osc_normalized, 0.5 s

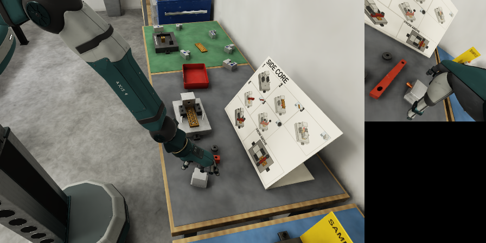R 640 -280 61, 2 2 -100, 87 -49 0, 71, tips 15 -11 123, 17 105 124, 6 44 81. Base. Camera 469 -641 710, 19 67 -72, 96 -28 0

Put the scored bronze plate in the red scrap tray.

[0.014, 0.136, 0.053, -0.037, -0.061, 0.050, -0.07, -0.001, 0.085, 0.005, -0.005, -0.112, 0.008, 0.006, -0.005, -0.023, 0.000, 0.000, 0.000]
